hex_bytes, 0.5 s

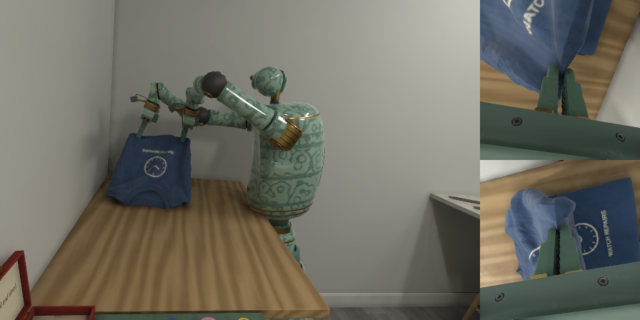R -415 251 1611, -33 94 -6, -18 0 98, 3. L -230 252 1641, -22 95 23, -18 -27 95, 7. Base. Camera 1319, 2 19 98, 99 -11 0

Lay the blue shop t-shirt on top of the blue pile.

7B9A4EA1B80279A80DFFF7F89B0A9B82F7D8803F5D800800800
